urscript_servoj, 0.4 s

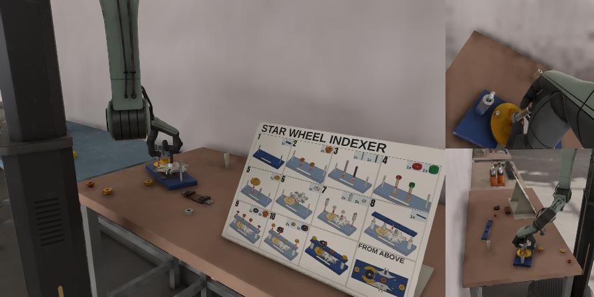R joints -75 -2 101 -36 -91 78, 296 362 65, 0 0 -100, 100 -10 0, 16, tips 22 31 129, 23 80 131, 8 52 87, -13 49 77. Torso joints 825. Base. Camera -132 -821 442, 48 84 -27, 87 -50 -1
servoj([-1.3152, -0.0367, 1.7550, -0.6352, -1.5934, 1.3544])
rq_move(220)
set_thumb([0.022, 0.031, 0.129])
set_index([0.023, 0.080, 0.131])
set_middle([0.008, 0.052, 0.087])
set_ring([-0.013, 0.049, 0.077])
set_torso([0.825])
set_base([0.000, 0.000, 0.0000])

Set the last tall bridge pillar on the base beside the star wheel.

servoj([-1.3153, -0.0359, 1.7714, -0.6356, -1.6073, 1.3443])
rq_move(216)
set_thumb([0.022, 0.030, 0.129])
set_index([0.023, 0.082, 0.130])
set_middle([0.008, 0.053, 0.089])
set_ring([-0.014, 0.049, 0.079])
